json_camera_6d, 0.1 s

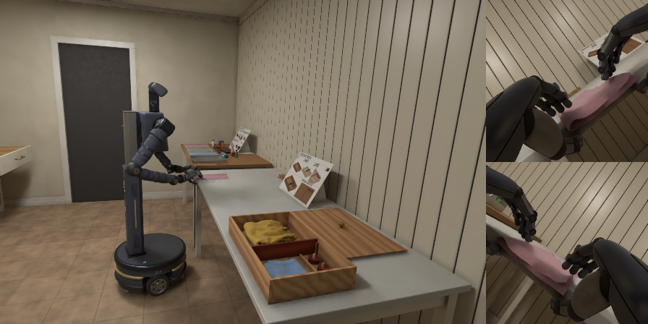R -348 136 2205, 54 51 67, 47 -84 26, 46, tips 15 16 125, 21 77 126, 4 77 125, -12 78 122, -28 79 109. L -381 111 2317, 75 66 -3, -63 72 28, 45, tips 15 -17 124, 21 -77 125, 4 -77 125, -13 -77 122, -28 -79 109. Base. Camera 605, 4 -98 -21
{"right": {"position": [-0.348, 0.136, 2.205], "rotation": [-0.697, -0.177, 0.695, 0.471, -0.844, 0.257], "gripper": 0.046, "thumb": [0.015, 0.016, 0.125], "index": [0.021, 0.077, 0.126], "middle": [0.004, 0.077, 0.125], "ring": [-0.012, 0.078, 0.122], "little": [-0.028, 0.079, 0.109]}, "left": {"position": [-0.381, 0.111, 2.317], "rotation": [-0.207, 0.195, -0.959, -0.631, 0.722, 0.283], "gripper": 0.045, "thumb": [0.015, -0.017, 0.124], "index": [0.021, -0.077, 0.125], "middle": [0.004, -0.077, 0.125], "ring": [-0.013, -0.077, 0.122], "little": [-0.028, -0.079, 0.109]}, "base": [0.000, 0.000, 0.000]}

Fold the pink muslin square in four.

{"right": {"position": [-0.346, 0.136, 2.206], "rotation": [-0.696, -0.177, 0.695, 0.471, -0.844, 0.257], "gripper": 0.046, "thumb": [0.015, 0.016, 0.125], "index": [0.021, 0.077, 0.126], "middle": [0.004, 0.078, 0.125], "ring": [-0.012, 0.078, 0.122], "little": [-0.027, 0.079, 0.109]}, "left": {"position": [-0.379, 0.111, 2.318], "rotation": [-0.207, 0.195, -0.959, -0.632, 0.722, 0.283], "gripper": 0.045, "thumb": [0.015, -0.016, 0.124], "index": [0.021, -0.077, 0.125], "middle": [0.004, -0.077, 0.125], "ring": [-0.013, -0.077, 0.122], "little": [-0.028, -0.079, 0.109]}, "base": [0.000, 0.000, 0.000]}
